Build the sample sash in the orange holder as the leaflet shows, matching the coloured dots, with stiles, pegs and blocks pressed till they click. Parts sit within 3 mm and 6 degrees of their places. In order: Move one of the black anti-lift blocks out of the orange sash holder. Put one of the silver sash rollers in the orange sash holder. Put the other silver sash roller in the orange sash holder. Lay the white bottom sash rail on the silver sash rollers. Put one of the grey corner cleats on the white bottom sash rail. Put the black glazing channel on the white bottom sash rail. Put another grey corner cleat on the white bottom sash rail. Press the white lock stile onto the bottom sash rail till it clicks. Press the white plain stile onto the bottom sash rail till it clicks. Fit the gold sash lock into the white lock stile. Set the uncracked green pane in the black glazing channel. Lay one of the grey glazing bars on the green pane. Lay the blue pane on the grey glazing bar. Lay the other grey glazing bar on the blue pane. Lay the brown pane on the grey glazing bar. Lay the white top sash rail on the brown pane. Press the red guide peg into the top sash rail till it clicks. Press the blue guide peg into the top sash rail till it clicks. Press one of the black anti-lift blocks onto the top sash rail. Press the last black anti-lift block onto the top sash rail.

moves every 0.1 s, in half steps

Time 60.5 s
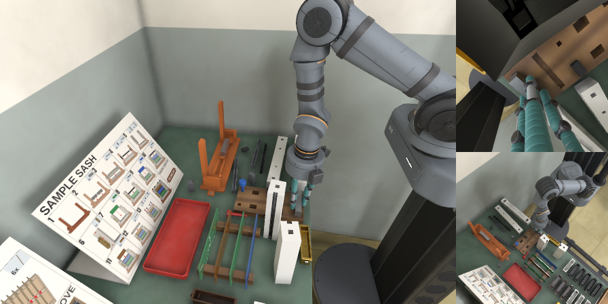C539 R551671392501600499402501521029e547538395

hold
R500472500
R499446502
R489436513e532438481
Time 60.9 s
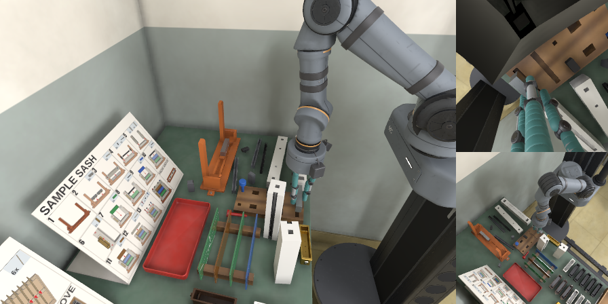C539 R551663392501600499402501521028e549532393

R475442525
R461458541500500500500
R451474552
R446480557
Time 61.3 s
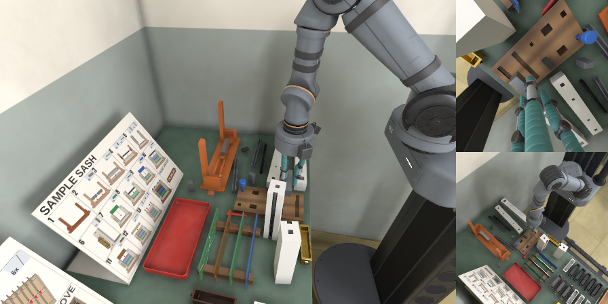C539 R542655402502600499402502521028e551523394

R438476565
R431472571e463486557
R428472574
R421478580500500502500
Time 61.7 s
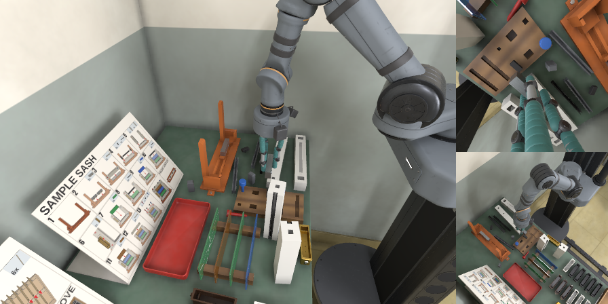C539 R527650417502600500402502521028e546521403

R419488572
R418504560
R412522553
R411536547
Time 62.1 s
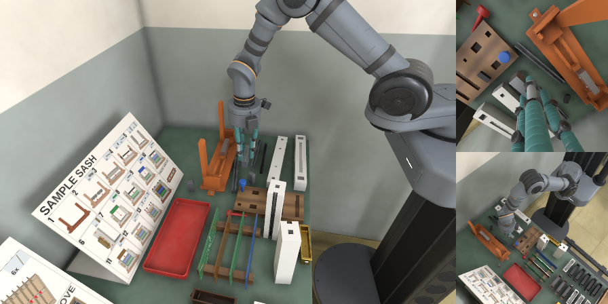C539 R509652430502600499402502521028e538528411

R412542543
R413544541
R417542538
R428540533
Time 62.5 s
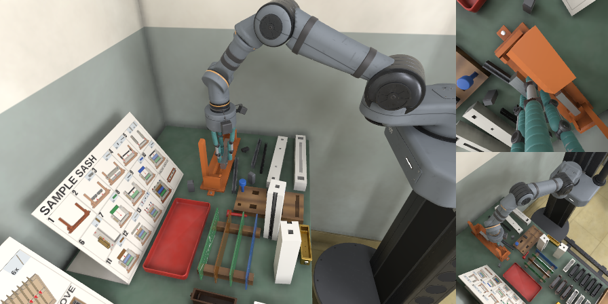C539 R491662438503600499402503521028e528544418

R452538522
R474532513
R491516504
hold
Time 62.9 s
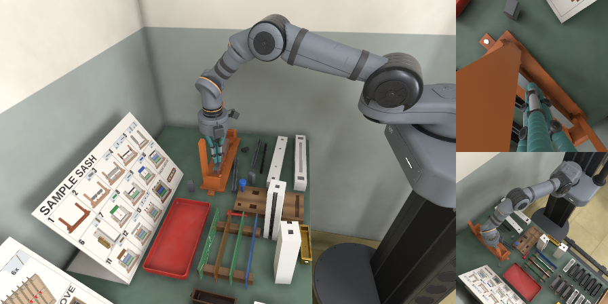C539 R486667441501600500402501521002e525554421

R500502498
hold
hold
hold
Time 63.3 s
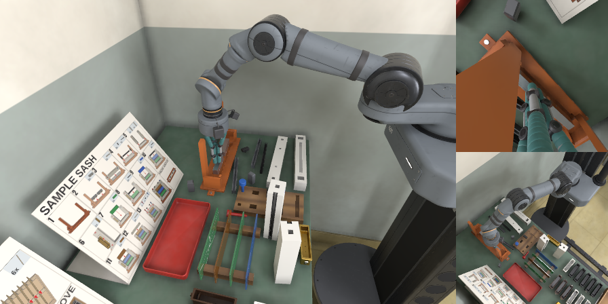C539 R486667441501600500402501521002e525554421

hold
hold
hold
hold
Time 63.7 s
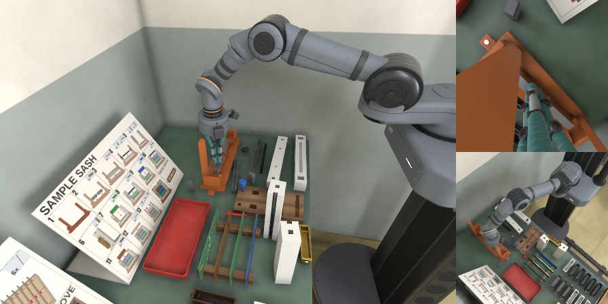C539 R486667441501600500402501521002e525554420

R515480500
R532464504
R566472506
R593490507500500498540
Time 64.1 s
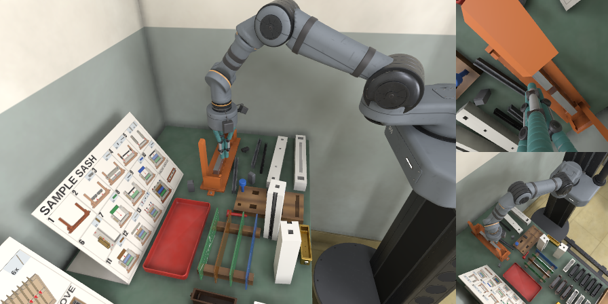C539 R496662441500600500402500521002e528545421

R605500508500500498540
R605500508500500498540e543462516
R608500510500500498540e548468517
R607500508500500498540
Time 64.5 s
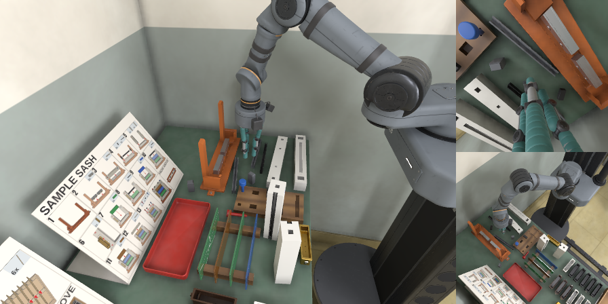C539 R519662443500600500402500521027e538536425

R607500508500500498540
R608502510500500498540
R606500510500500498538
R606500510
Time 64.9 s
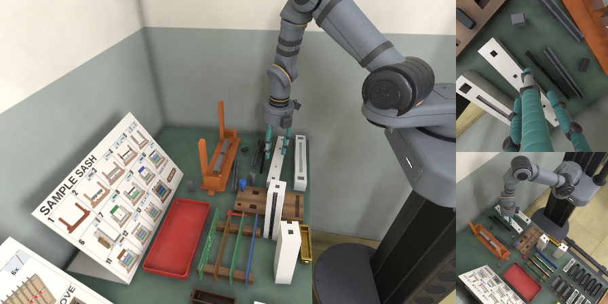C539 R541662445499600500402499520063e549531432

R605500508499498496500e560490532
R601500507
R582500506
R557500506
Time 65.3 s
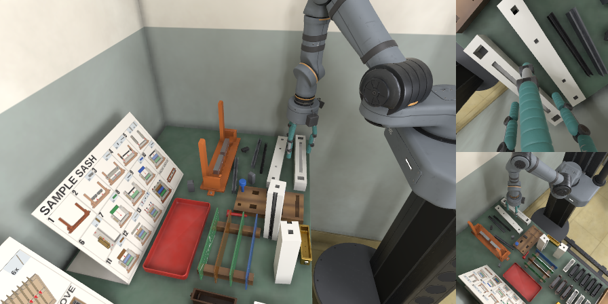C539 R561662446500600499402500520079e562529440

R530500505
hold
hold
hold
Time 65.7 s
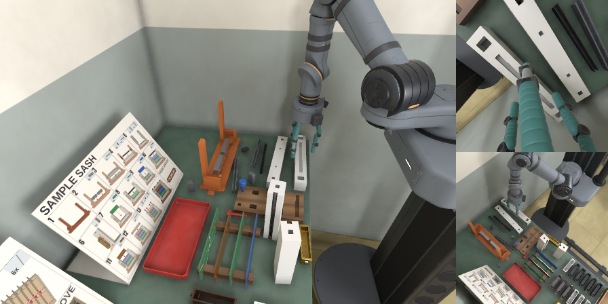C539 R563662447500600499402501520079e566529440

hold
hold
R500520500
R500538502
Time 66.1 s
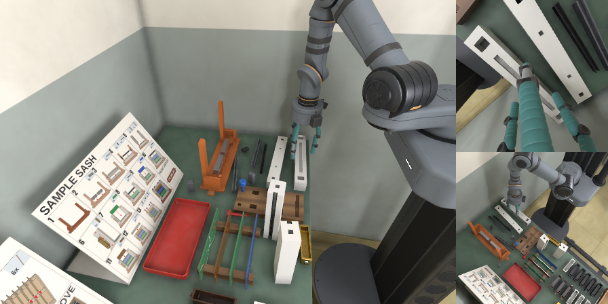C539 R563665447501600499402501520079e566531439

R500542502
R499536502
R498534500
R500528500
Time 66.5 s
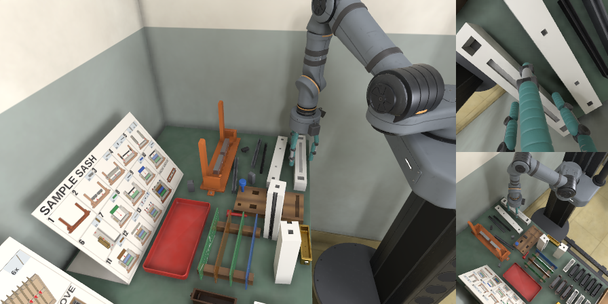C539 R563673447501600499402501520079e565539440

R500516500
hold
hold
R500500500502500501460
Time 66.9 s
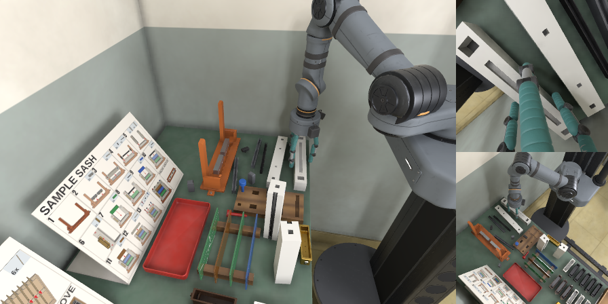C539 R563674447500600499402501520079e565542439

R500500500500500502460
R500500500500500500460
R499500502500502500460
R500500498500500500460
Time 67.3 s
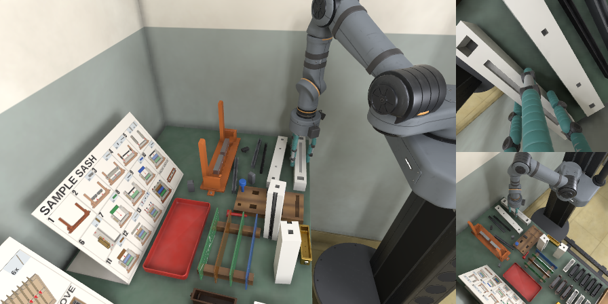C539 R563674447500600499402500520058e566542440

R500500498500500500460
R500500500500500500490
R500500500500500500490
R500500500500500500490
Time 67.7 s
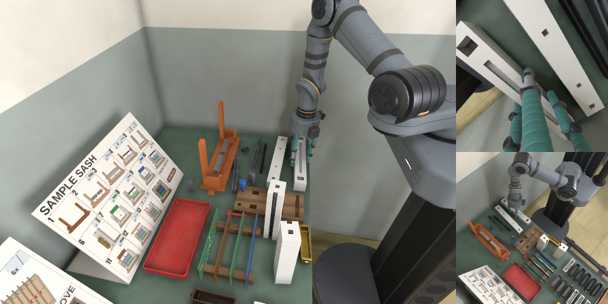C539 R563674447500600500402500520057e565542440

hold
hold
hold
hold
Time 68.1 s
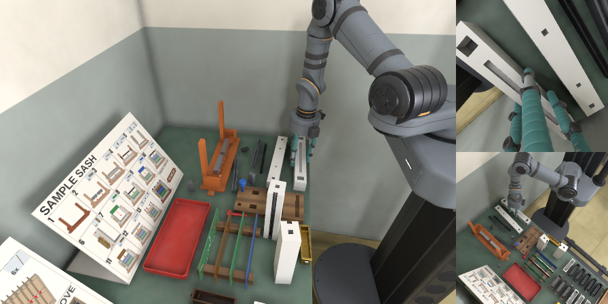C539 R563674447500600500402500520057e566542439

R501472498
R498444499
R482436502
R464442503
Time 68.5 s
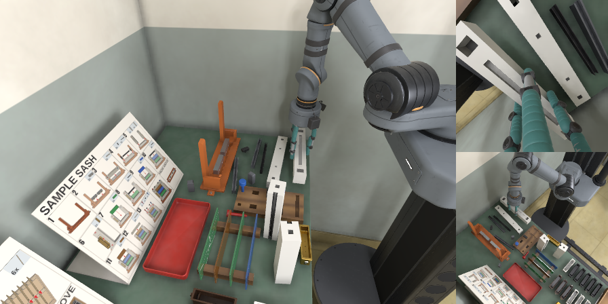C539 R560663447500600500402500520057e564532439

R440456507
R421470508
R409476507
R401474507
